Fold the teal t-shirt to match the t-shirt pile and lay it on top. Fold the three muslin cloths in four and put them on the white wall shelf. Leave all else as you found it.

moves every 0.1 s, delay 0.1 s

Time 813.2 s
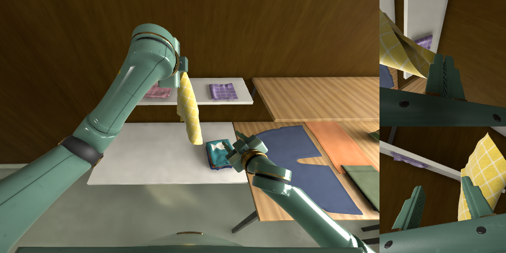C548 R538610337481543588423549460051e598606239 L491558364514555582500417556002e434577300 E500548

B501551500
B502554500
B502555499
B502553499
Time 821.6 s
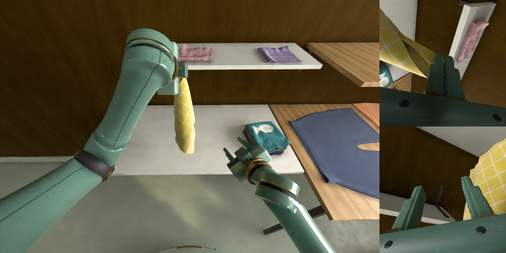C548 R538609329481543588423549460051e586612224 L491557356514555582500417556002e441583295 E500548

hold
hold
hold
hold
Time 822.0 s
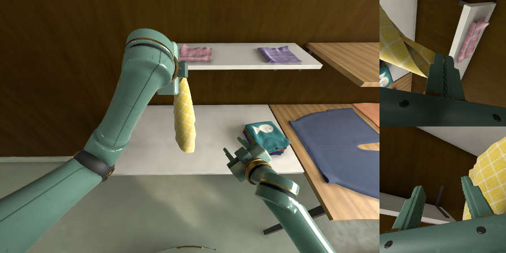C548 R538609329481543588423549460051e586612224 L491557356514555582500417556002e441583295 E500548

hold
hold
hold
hold
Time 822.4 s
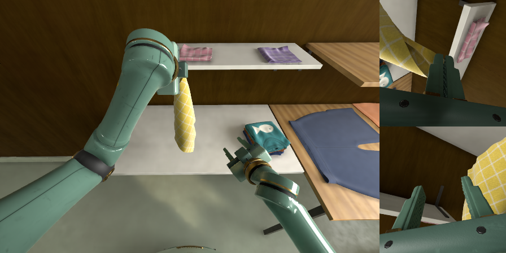C548 R538609329481543588423549460051e586612224 L491557356514555582500417556002e441583295 E500548

hold
hold
hold
hold
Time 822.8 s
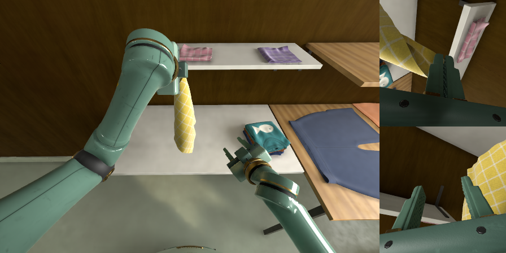C548 R538610329481543588423549460051e586612224 L491557356514555582500417556002e441583295 E500548

hold
hold
hold
hold
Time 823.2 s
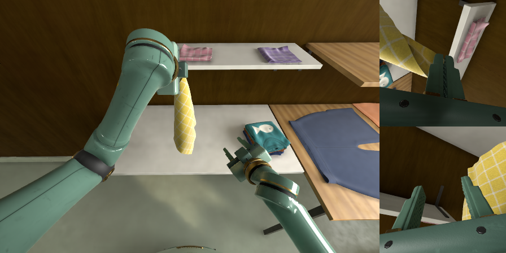C548 R538610329481543588423549460051e586612224 L491557356514555582500417556002e441583295 E500548

hold
hold
hold
hold
hold
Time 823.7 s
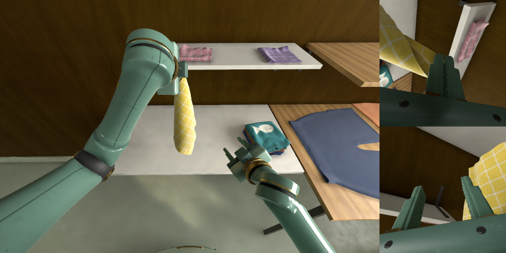C548 R538610329481543588423549460051e586612224 L491557356514555582500417556002e441583295 E500548

hold
hold
hold
hold
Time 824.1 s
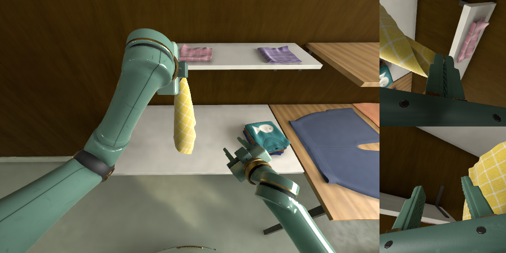C548 R538610329481543588423549460051e586612224 L491557356514555582500417556002e441583295 E500548

hold
hold
hold
hold
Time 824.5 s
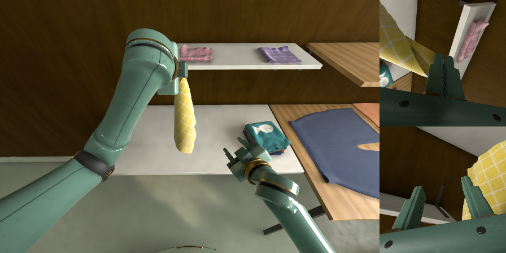C548 R538610329481543588423549460051e586612224 L491557356514555582500417556002e441583295 E500548

hold
hold
hold
L499500499498500500500
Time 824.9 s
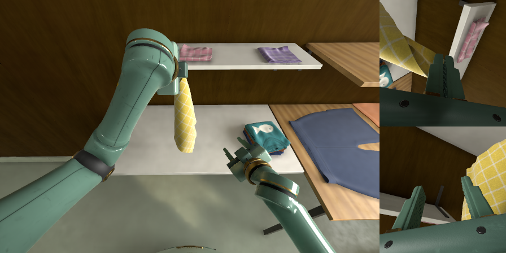C548 R538610329481543588423549460051e586612224 L491557356514555582500417556002e441583295 E500548

L498501499495500500500
L497503499492500501500
L496504499490500501500
L495504499488500501500
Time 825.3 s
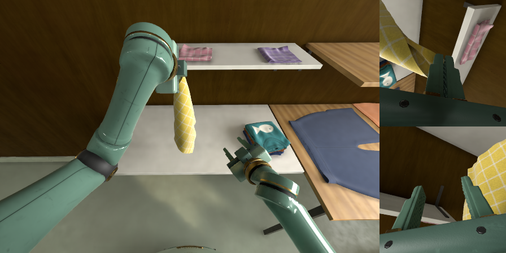C548 R538609329482543588423549460051e586612224 L490558356514562577500422562002e446583295 E500548

L495504499488499501500
L496503499489499501500e521495500
L496503499489500501500e490484512
L495503499489499501500e463474521
